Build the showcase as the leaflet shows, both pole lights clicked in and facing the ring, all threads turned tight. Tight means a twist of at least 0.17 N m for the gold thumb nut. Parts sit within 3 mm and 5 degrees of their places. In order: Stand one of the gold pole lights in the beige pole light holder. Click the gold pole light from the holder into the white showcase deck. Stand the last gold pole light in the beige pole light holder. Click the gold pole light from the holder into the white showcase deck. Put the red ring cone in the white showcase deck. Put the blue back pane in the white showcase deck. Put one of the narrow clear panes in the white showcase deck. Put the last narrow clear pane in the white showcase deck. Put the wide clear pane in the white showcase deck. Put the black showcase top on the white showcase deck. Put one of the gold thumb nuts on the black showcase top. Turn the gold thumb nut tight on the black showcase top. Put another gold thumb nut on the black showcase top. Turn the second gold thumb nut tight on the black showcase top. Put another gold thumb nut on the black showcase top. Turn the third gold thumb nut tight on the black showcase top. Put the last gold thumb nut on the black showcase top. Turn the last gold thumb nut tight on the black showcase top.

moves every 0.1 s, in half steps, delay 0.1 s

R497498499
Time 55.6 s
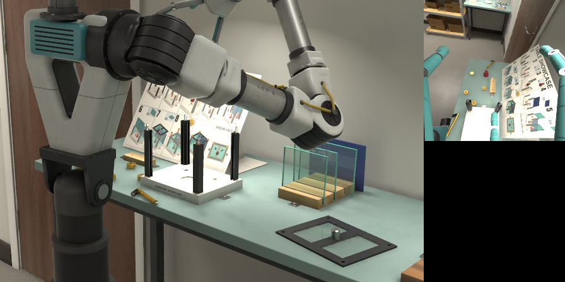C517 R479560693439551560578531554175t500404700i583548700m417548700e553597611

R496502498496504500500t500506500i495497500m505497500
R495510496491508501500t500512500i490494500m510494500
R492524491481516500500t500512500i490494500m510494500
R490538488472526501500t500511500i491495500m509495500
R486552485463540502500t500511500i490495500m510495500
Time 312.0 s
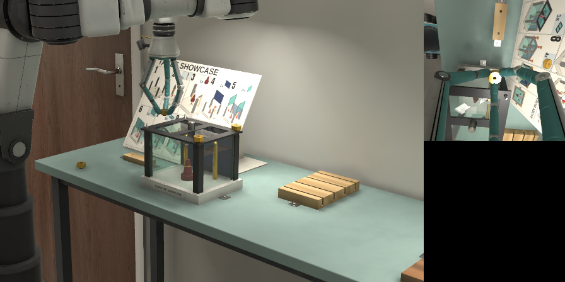C517 R470615713500600500583500556017t500486698i513508698m486508699e511532634

R548460491499384498500
R544472491500396500500
R538486493500410500500
R526506493500436500500
R514518496499460498500
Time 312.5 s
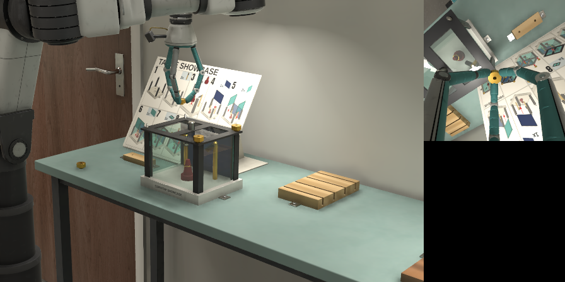C517 R479609711500600500523500597017t500486698i513508698m486508699e513531629

R503516498
hold
hold
hold
R497510499502500499500t500516494i476489490m526486488
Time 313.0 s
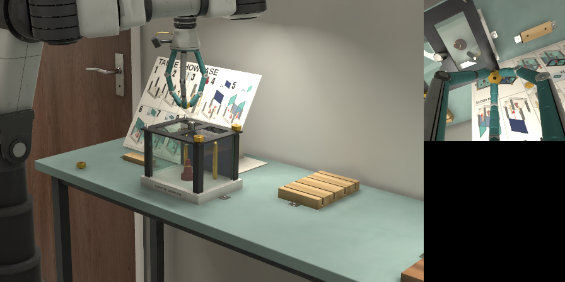C517 R481612711500600499506501600017t500486698i513508698m486508699e513532628

R496522498
R496528498
R496524498
hold
hold
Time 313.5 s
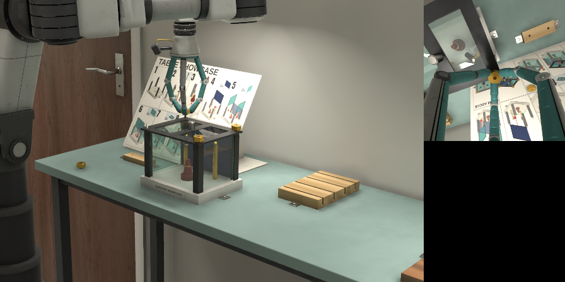C517 R481617710501600500506500600017t500486698i513508698m486508699e514534628

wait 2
R497502499
R497504499500508500500
R497506502500548500500
R497504502500594500500e500498500
R497502502500628500500
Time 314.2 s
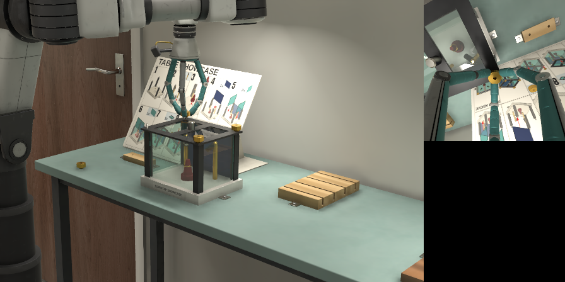C517 R481618710501600500521500598017t500486698i513508698m486509698e514535628

R497502502500640500500
R497502502500644500500
R497502502500644500500
R497502502500644500500
R497500502500644500500t499515495i475490490m525485489
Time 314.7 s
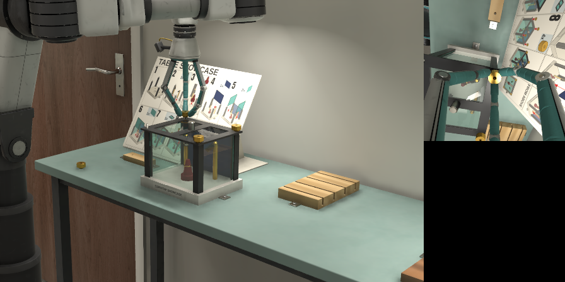C517 R481618711500600500592500540017t500486698i513508698m486509698e513535629

R499500503500646500500
R499500503500646500500
R498502501500644500500
R498500501500644500500
R500500500500644500500
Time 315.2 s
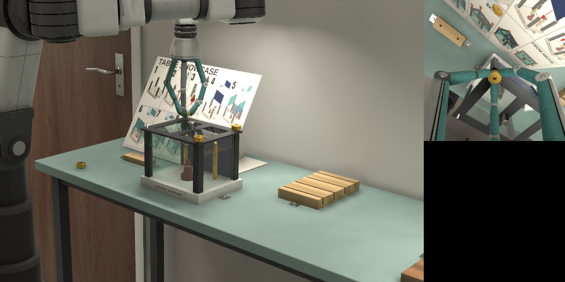C517 R482618711500600500570500429017t500486698i513508698m486508698e513535629

R500500500500644500500
R499500498500644500500
R499500498500646500500
R499500498500646500500
R499500498500646500500
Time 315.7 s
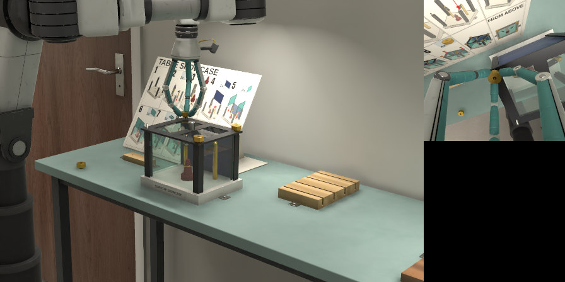C517 R482618711499600500469500405017t500486698i513508698m486508698e514535628

R496500498500644500500
R496500498500644500500
R496500498498644501500
R496500498498644501500
R494500499498644501500
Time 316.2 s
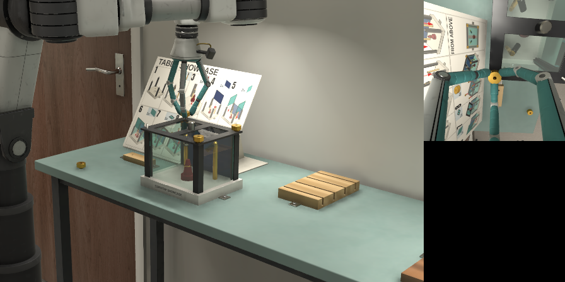C517 R482618711499600501401499483017t500486698i513508698m486508698e514536627

R494500499499644498500
R494500499499644498500
R494500499499636498500
R496500500500596500500
R496500500500550500500
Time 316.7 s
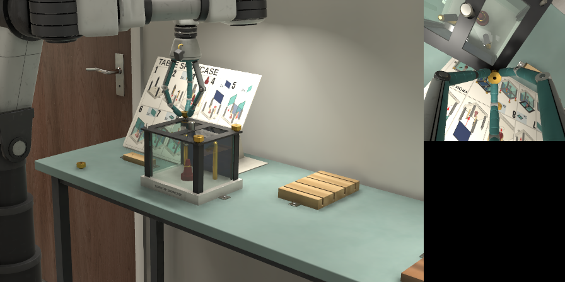C517 R482618710500600501437500578017t500486698i513508698m486508698e514536628

hold
hold
hold
R497498499500496500500t499511497i481492493m520489492
R497498499500486500500t500504499i494497498m507496498
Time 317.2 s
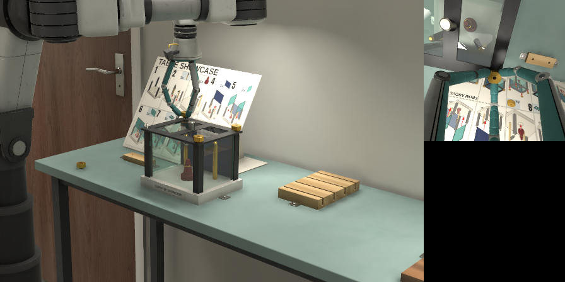C517 R482618710500600501448499586018t500486698i513508698m486508698e514536628

R498498501500448500500t500499500i501500500m499500500
R498498501500406500500i501501500m499501500
R498498501500378500500t500499500i502501500m499501500
R497496502500366500500t500498500m499502500
R497496502499364498500i502501500m499502500
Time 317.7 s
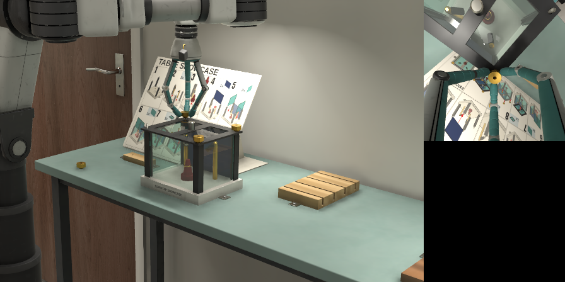C517 R482618711499600501407499536024t500483698i515510699m483509699e514537627

R497496502499364498500i501500500m499501500
R496498500499364498500t500499500i501500500e500498500
R496498500500364500500t500499500i501500500
R496496500500364500500t500498500i502501500
R497496499500366500500t500497501m499501501
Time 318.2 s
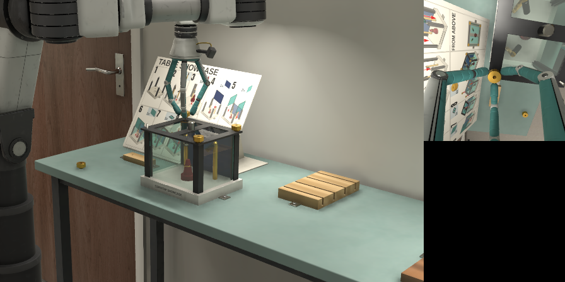C517 R482618711500600500416500447027t500481699i517511699m482510699e514537628

R497496499502366499500i502500501
R497498499502364499500
R497498499500364500500t500499500
R497498499500364500500e500498500
R496498500500364500500
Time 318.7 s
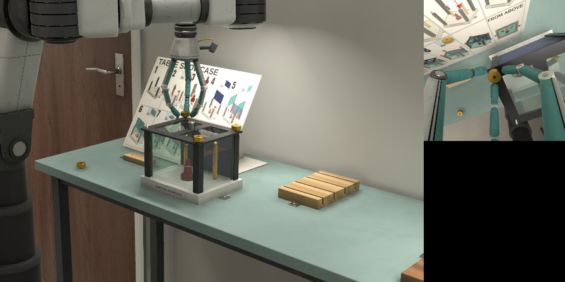C517 R482618711500600500502500400031t500478699i519511700m481511700e514537628

R497498499500364500500
R497498499500364500500
R497498499500364500500
R498498501500364500500
R497498499500364500500
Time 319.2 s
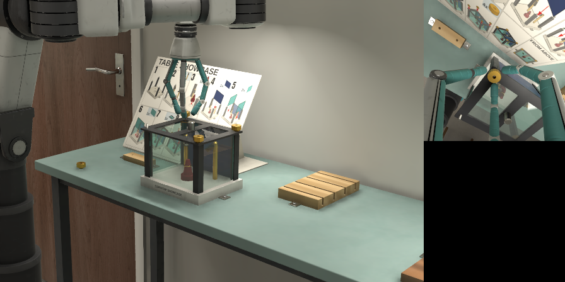C517 R482618711500600500592500460032t500478699i519511700m481511700e514538628

R497498499500366500500
R496498500500366500500e503498493
R496498500500364500500
R497496499500364500500
R497496499500364500500
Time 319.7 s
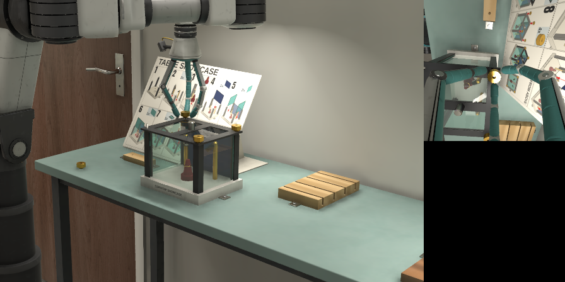C517 R482618711500600500582500557032t500478699i519511700m481511700e514537628

R497498499500364500500
R497498499500364500500
R497498499500372500500
R497498499500410500500e500498500
R496498500500454500500
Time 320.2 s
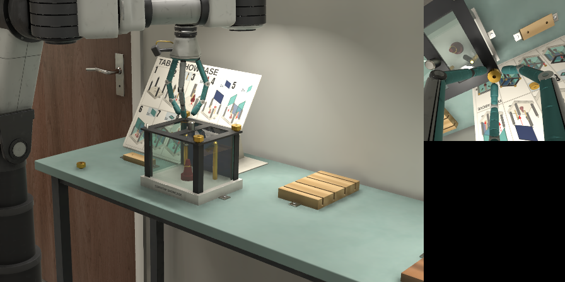C517 R482618711500600500506500600032t500478699i519511700m481511700e514538628

hold
hold
hold
Rt500502500i497499500m503498500
R499498498500502500500t500505500i495497500m505497500
R497498499500506500500i495497500m505497500
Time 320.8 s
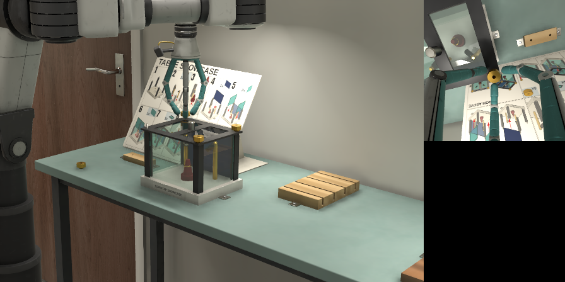C517 R482618711500600500494500600030t500478699i519511700m482511700e514538628

R497498499500514500500t500504500
R497498499500530500500t500505498i493496497m507496497
R497498499500552500500t500512496i484491493m516490493
R497498499500586500500t500516494i478488490m522487490
R497496499499614498500t500514495i480491492m519488492
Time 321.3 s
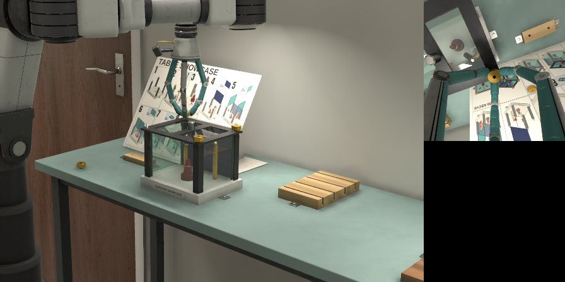C517 R482618711500600500511500599019t500483699i514507699m487509699e514538628

R497496499499632498500t500511497i483494494m515489494
R497496499500638500500i482494494
R497496499500640500500e500496500
R497496499500642500500i482495494
R497496499500642500500
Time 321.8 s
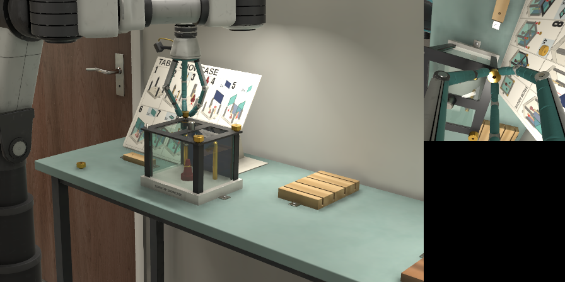C517 R482618711500600500592500540018t500484699i514506699m487508699e514538628

R497496499500642500500m515488494
R497496499500640500500t500511496
R497496499499640498500
R497496499499642498500m516489493e500494500
R497496499499642498500
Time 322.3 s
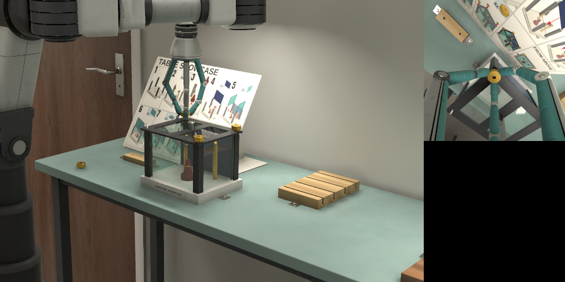C517 R482618711500600500585500447018t500484698i514507699m486508699e514538628

R497496499500642500500
R497496499500640500500
R497496499500640500500
R496496500499640498500
R496496500499642498500i482494494m517488493
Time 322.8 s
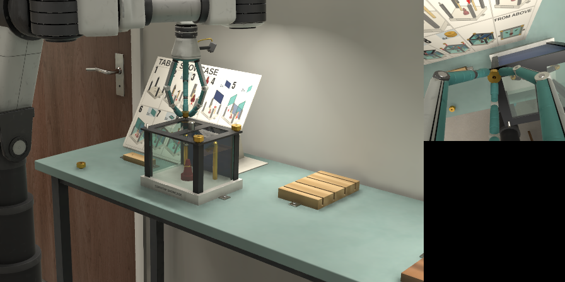C517 R482618711500600500484500401018t500484698i513507699m486508699e514537628

R496496500499642498500e500494500
R497496499502642499500
R497496499502640499500
R497498499500640500500i481494493m517487492
R496498500500642500500
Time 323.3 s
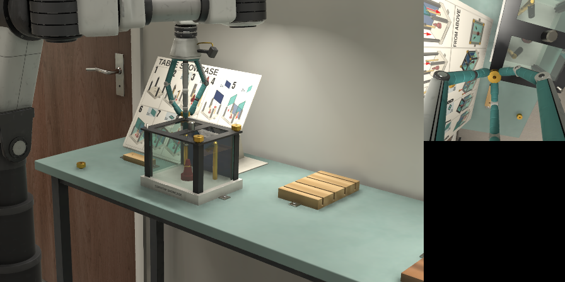C517 R482618711500600500410500457018t500484698i514508699m486508699e514537628

R496496500500642500500
R496496500500642500500e500496500
R498496501500640500500t500513496i478493492m520486491
R498496501500632500500t500514495i477492491m521486490
R498498501500594500500t500515495i476491491m522485490
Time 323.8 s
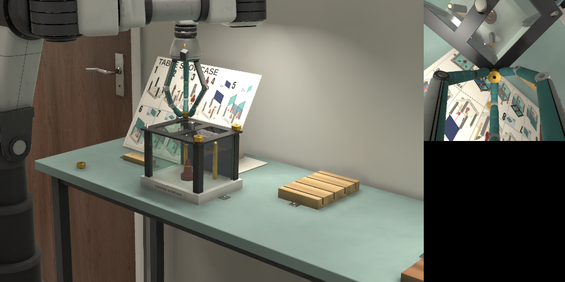C517 R482618711500600500425500566018t500484698i513508699m487508699e514536628

Rt500516494i475491490m523485489
R498496501500516500500
hold
hold
R498496501500496500500t500512496i481493493m518488492
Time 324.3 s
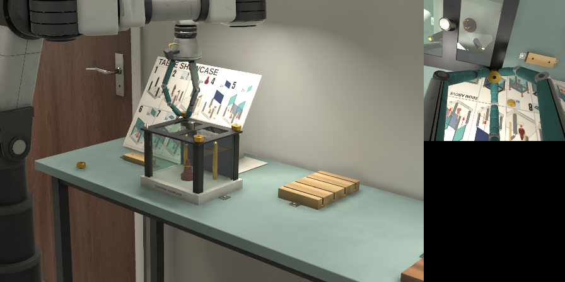C517 R482618711500600500449500586018t500485698i513508699m487508699e514536628

R498496501500486500500t500504499i493498498m506496498
R498496501500448500500t500499500i501500500m499500500
R498496501500406500500t500499500i501501500m499501500
R497498499500376500500t500499500i501501500m499501500
R497498499499366498500t500498500i502500500m498502500e500496500
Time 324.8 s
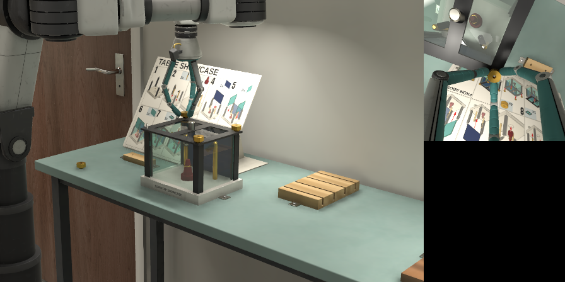C517 R482618711500600500422499563022t500482698i515509699m485508699e514537628

R496498498501366497500t500497500i502500500m498502500
R497498499502364499500t500499500i502500500
R497498499500364500500i502501500m498501500
R497498499500364500500t500499501i502501500m498501500
R496498500500364500500t500498501i502501500
